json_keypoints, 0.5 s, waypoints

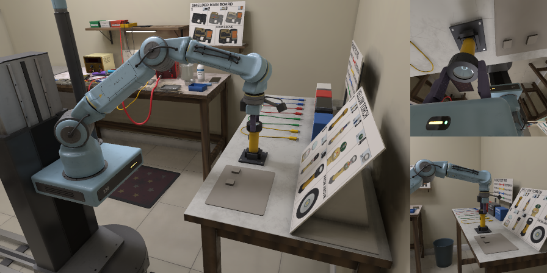R 679 152 134, 0 0 -100, 1 -100 0, 52. Base. Camera 849 -721 533, -33 84 -44, 94 35 -4
{"arm": {"points": [678.9, 152.4, 254.5, 678.6, 188.2, 134.4, 679.6, 116.4, 134.5]}, "base": [0.0, 0.0, 0.000]}

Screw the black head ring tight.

{"arm": {"points": [670.0, 153.5, 254.3, 681.2, 183.5, 134.3, 658.5, 123.7, 134.3]}, "base": [-0.1, 0.0, 0.000]}
